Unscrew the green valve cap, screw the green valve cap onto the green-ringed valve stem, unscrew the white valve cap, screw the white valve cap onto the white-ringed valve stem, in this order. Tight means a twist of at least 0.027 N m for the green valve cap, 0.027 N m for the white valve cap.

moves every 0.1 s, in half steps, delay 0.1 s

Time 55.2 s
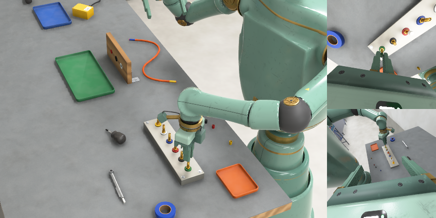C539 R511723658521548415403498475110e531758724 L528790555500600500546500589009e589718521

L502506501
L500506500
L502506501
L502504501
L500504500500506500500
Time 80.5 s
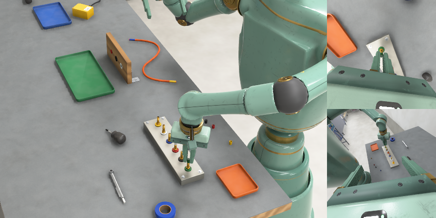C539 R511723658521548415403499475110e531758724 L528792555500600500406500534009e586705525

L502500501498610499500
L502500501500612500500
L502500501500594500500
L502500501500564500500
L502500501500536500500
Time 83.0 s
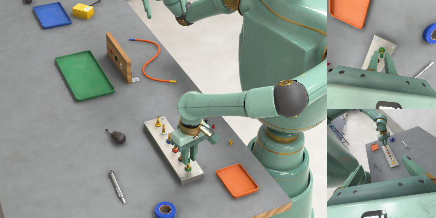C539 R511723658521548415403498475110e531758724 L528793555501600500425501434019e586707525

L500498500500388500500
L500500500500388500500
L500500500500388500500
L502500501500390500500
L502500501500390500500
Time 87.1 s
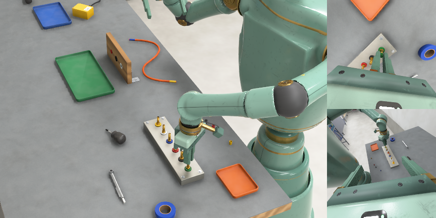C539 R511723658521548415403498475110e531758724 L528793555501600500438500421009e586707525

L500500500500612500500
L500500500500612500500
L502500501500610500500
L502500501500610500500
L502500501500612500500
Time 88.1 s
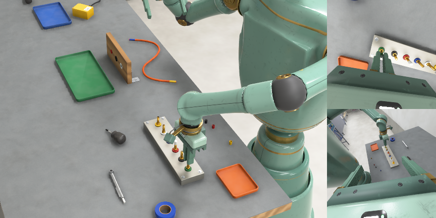C539 R511723658521548415403498475110e531758724 L528793555501600500462500592009e585704526

L500500500500536500500
L500500500499514502500
hold
L500500500500500500500
hold
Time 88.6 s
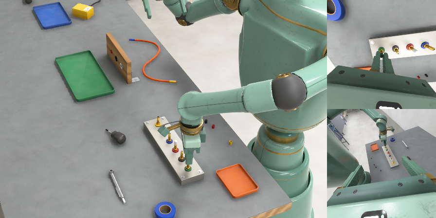C539 R511723658521548415403498475110e531758724 L528793555500600500494500600009e585703526

hold
L500500500500500500510
hold
hold
hold
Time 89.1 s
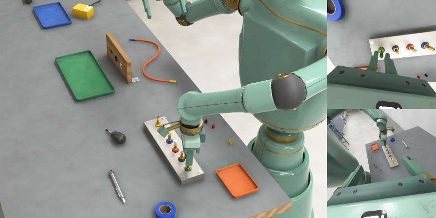C539 R511723658521548415403498475110e531758724 L528793555501600500494500600019e585703527

L502498501500476500500
L502498501500430500500
L502500501500400500500
L502500501500390500500
L503498499500388500500
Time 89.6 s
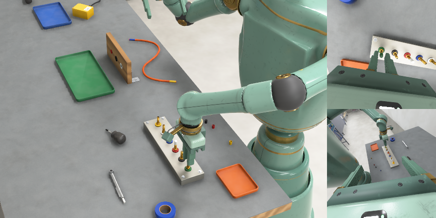C539 R511723658521548415403498475110e531758724 L528793555501600500452501588019e585704526

L500498500500388500500
L500500500500390500500
L500500500500390500500
L500498500500388500500
L502498501500388500500
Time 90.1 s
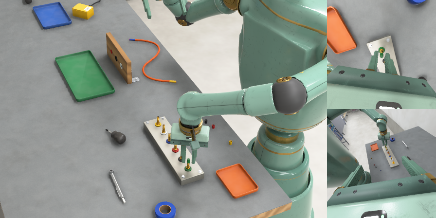C539 R511723658521548415403498475110e531758724 L528793555501600500400501503019e585706525

L502500501500388500500e505504496
L500500500500388500500
L500498500500390500500
L502498501500390500500
L502500501500390500500
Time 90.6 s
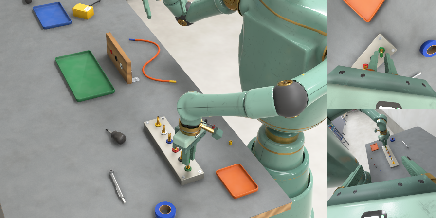C539 R511723658521548415403499475110e531758724 L528793555501600500448501415019e586708524

L500500500500390500500
L500498500500388500500
L501498498500388500500
L502500501500388500500
L502500501498388499500
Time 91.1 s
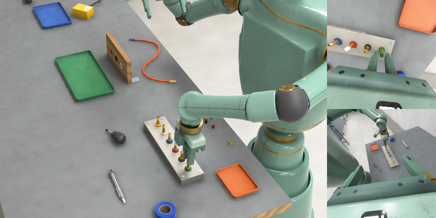C539 R511723658521548415403498475110e531758724 L528792555500600501548500412019e587710523

L500498500500390500500e497506501
L500498500500390500500
L500500500500388500500
L502500501500388500500
L502500501501390498500
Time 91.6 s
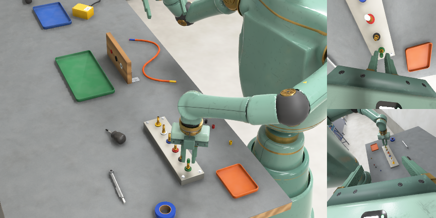C539 R511723658521548415403499475110e531758724 L528793555500600500600500497019e588713523

L500498500500390500500
L501500498500404500500
L502500501500430500500
L502500501500460500500
L500498500500484500500
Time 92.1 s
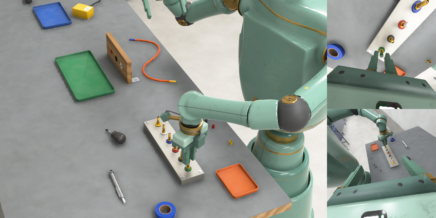C539 R511723658521548415403498475110e531758724 L528793555500600500564500577019e589717522

hold
hold
hold
L502500501500502500489
hold
L502500501500500500500
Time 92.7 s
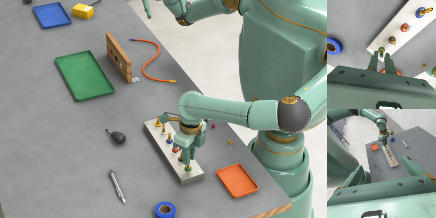C539 R511723658521548415403498475110e531758724 L528793555500600500559500581014e589718522

hold
L500500500500524500500
L500500500500570500497
L500500500500600500500
L500500500500610500500
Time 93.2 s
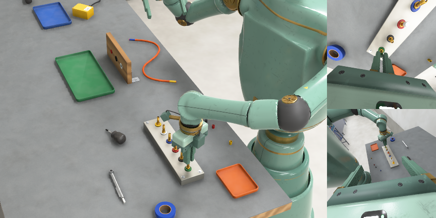C539 R511723658521548415403498475110e531758724 L528793555500600500576500565009e589717522

L500500500500612500500
L500500500499612502500
L500500500499610502500
L500500500500610500500
L500500500500612500500
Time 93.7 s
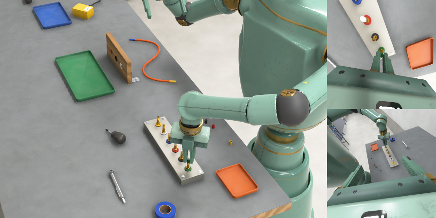C539 R511723658521548415403498475110e531758724 L528793555500600500595500468009e588713523

L500500500499612502500
L500500500499612502500
L500500500500610500500
L500500500500610500500
L500500500500610500500
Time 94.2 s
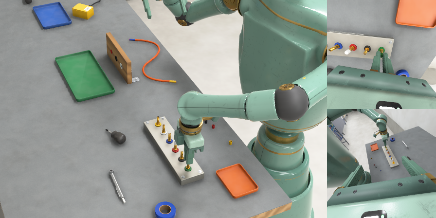C539 R511723658521548415403498475110e531758724 L528793555501600500519500402009e587709524

L500500500500612500500
L500500500500612500500
L502500501501610503500
L502500501501610503500
L502500501500612500500
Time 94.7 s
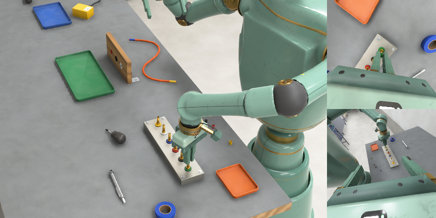C539 R511723658521548415403498475110e531758724 L528793555500600500425500434008e586707525

L502500501498612499500
L502500501500610500500
L502500501500610500500
L502500501500612500500
L502500501500612500500
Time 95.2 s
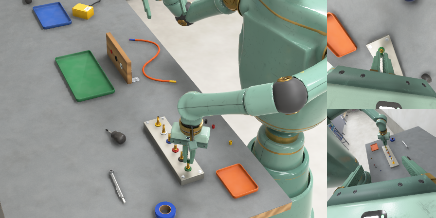C539 R511723657521548415403499475110e531758724 L528793555500600500405500532008e585705525

L502500501500610500500
L502500501498610499500
L502500501498596499500
L502500501500568500500
L502500501500538500500
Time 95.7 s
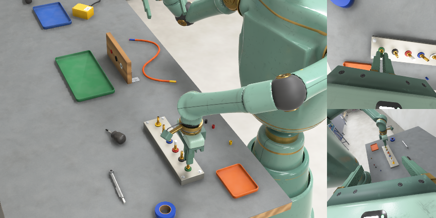C539 R511723658521548415403499475110e531758724 L528793555500600500476500597009e585703526

L502500501500514500500
hold
hold
L502500501501500498510
hold
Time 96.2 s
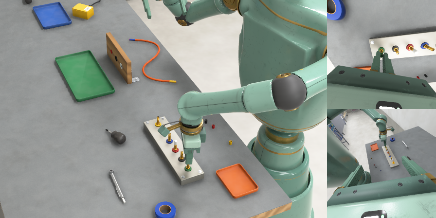C539 R511723658521548415403498475110e531758724 L528793555500600500493500600009e585703526

hold
hold
L501498498499474502500
L500498500500430500500
L500500500500400500500
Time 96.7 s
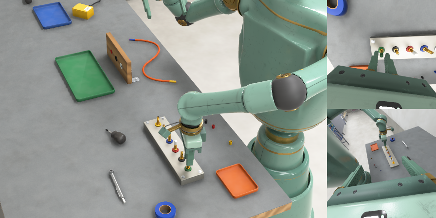C539 R511723658521548415403498475110e531758724 L528793555500600500478500598019e585703526

L500500500500390500500
L502500501500390500500
L500498500500390500500
L500498500500388500500
L500500500500388500500e500502500
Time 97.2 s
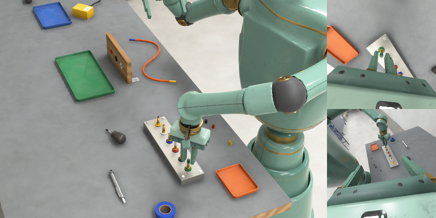C539 R511723658521548415403498475110e531758724 L528793555501600500405501532019e585705526

L502500501502390501500
L502498501502390501500
L502500501500390500500
L500500500500388500500
L500500500500388500500
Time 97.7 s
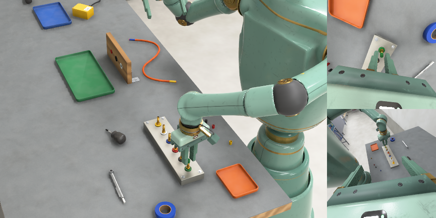C539 R511723658521548415403498475110e531758724 L528793555501600500425501434019e586706525

L500498500500388500500
L502498501500390500500
L502500501500390500500
L500500500500388500500
L501500498500388500500
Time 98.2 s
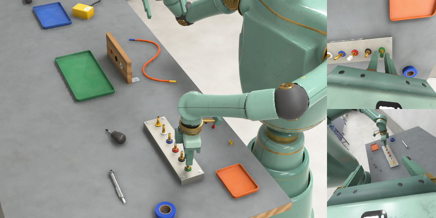C539 R511723658521548415403498475110e531758724 L528793556500600500519500402019e587709524

L500500500500390500500
L500500500500390500500
L502498501500390500500e501506498
L502498501500388500500
L502500501501388498500
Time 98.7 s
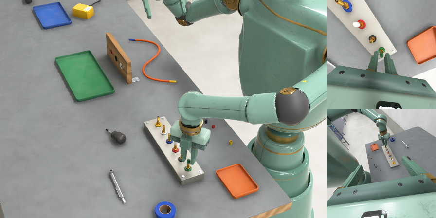C539 R511723658521548415403499475110e531758724 L528793555500600500594500467019e587712523

L500500500501390498500
L500500500500390500500
L500500500500390500500
L502500501500404500500
L500498500500430500500
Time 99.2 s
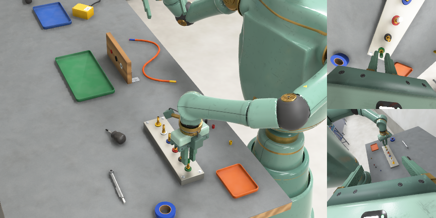C539 R511723658521548415403498475110e531758724 L528793555501600500577500564019e588716522

L502500501500460500500
L502500501500484500500
hold
L500498500
hold
L500498500500500500488
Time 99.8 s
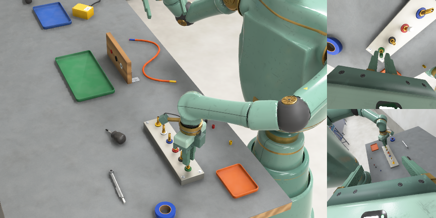C539 R511723658521548415403498475110e531758724 L528793555501600500557500582019e589718522

hold
hold
hold
L502500501500526500500
L502500501500570500500
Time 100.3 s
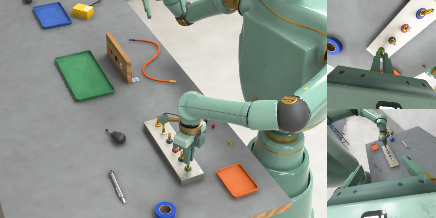C539 R511723658521548415403498475110e531758724 L528793555501600500559500581009e589718522

L502500501500600500500
L500500500500610500500
L501500498500610500500
L501500498499610502500
L500498500499610502500
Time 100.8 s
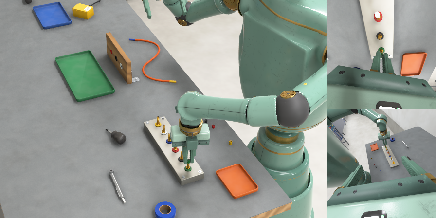C539 R511723658521548415403498475110e531758724 L528793555501600500600499500009e588714523

L500498500500610500500
L500498500500610500500
L500498500499610502500
L500498500499610502500
L500498500500610500500
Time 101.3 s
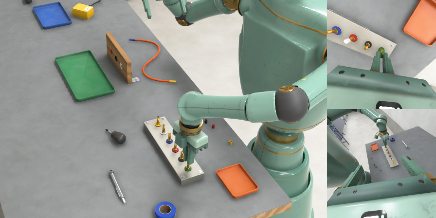C539 R511723658521548415403498475110e531758724 L528793555500600500551500414009e587711523

L500498500500610500500
L500498500499610502500
L500498500501610503500
L500498500500610500500
L500498500500612500500
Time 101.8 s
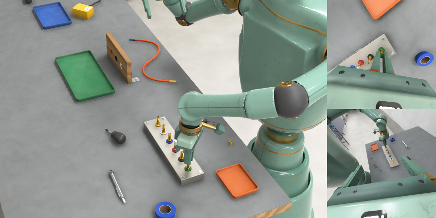C539 R511723657521548415403498475110e531758724 L528793555500600500452501412009e586708524

L500498500500612500500
L500498500500610500500
L500498500499610502500
L500498500499610502500
L500498500500610500500
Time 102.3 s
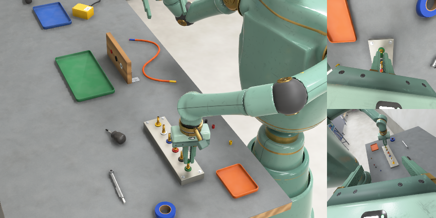C539 R511723658521548415403498475110e531758724 L528793555500600500400500497009e585706525

L502498501500610500500
L502498501500610500500
L502498501500592500500
L500498500500558500500
L500498500500530500500
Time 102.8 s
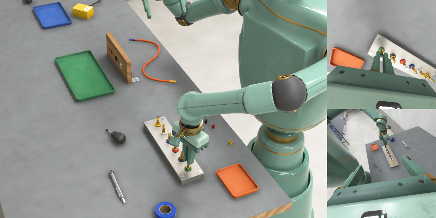C539 R511723658521548415403499475110e531758724 L528793555500600500438500578009e585704526

L500498500500514500500
L500498500500506500500
hold
hold
L502500501500544500500
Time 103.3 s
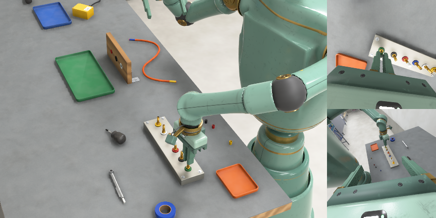C539 R511723658521548415403498475110e531758724 L528793555501600500446500584009e585704526

L502498501499584502500
L502498501499574502500
L500498500500542500500
L500500500500520500500
L500500500500510500500
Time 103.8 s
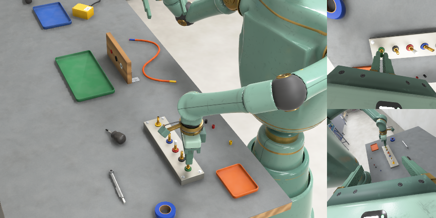C539 R511723658521548415403498475110e531758724 L528793555500600500493500600009e585703526

hold
hold
L500500500500500500513
hold
hold
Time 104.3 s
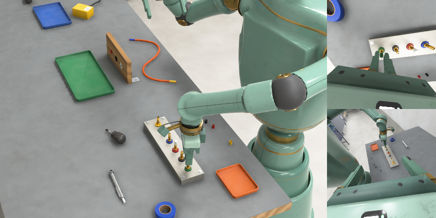C539 R511723658521548415403498475110e531758724 L528793555500600500495500600022e585703526

hold
L503496499
L503488499
L499480502
L495470509500498500500
L491466520500496500500
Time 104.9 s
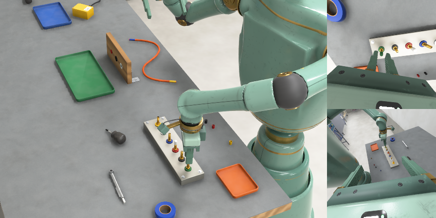C539 R511723657521548415403498475110e531758724 L528790555500600500495500600022e585702526

L485476537
L478488554500498500500
L474498561
L475500559500498500500
L477502551500496500500
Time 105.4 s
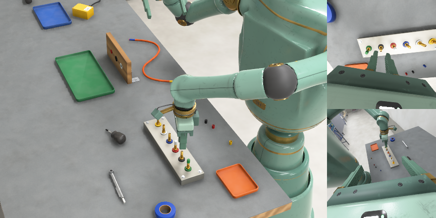C539 R511723658521548415403499475110e531758724 L523786568501600500493500600022e580700533

L483504541
L488506527
L493508517500498500500
L498506508
L501504503
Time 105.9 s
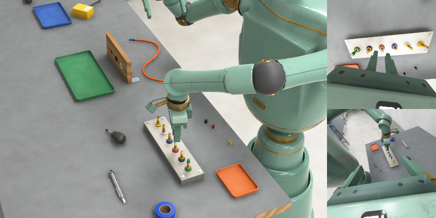C539 R511723658521548415403498475110e531758724 L519788576501600500490500600022e575703541

L501502498
hold
L500500500
hold
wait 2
L500510500500504500500
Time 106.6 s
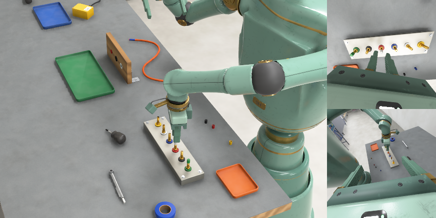C539 R511723658521548415403498475110e531758724 L519788576501600500490500600022e574703541

L500520500499510502500
L500522500499510502500
L500514500500506500500
L500508500
L502504501502502501500
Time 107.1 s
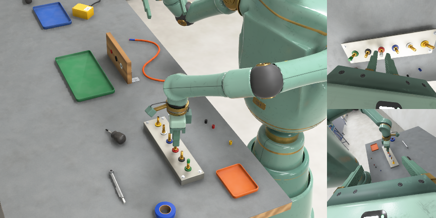C539 R511723658521548415403499475110e531758724 L519792576501600499497501600022e574706542

hold
L500500500500500500500
hold
hold
L502498501500500500486
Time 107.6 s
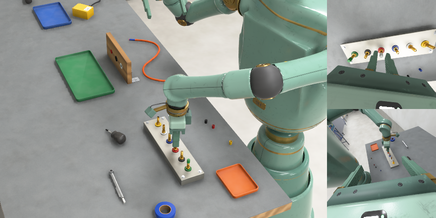C539 R511723658521548415403498475110e531758724 L519793576500600500497500600022e574706542

hold
hold
hold
L502498501500492500500
L502498501500456500500
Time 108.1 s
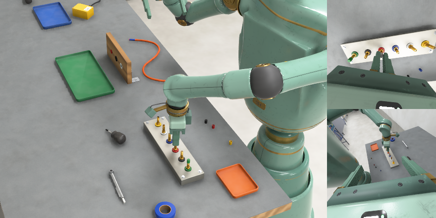C539 R511723658521548415403499475110e531758724 L519793576500600500496500600009e574706542

L502498501500418500500
L500498500500398500500
L500498500502394501500
L500498500502394501500
L500498500502396501500
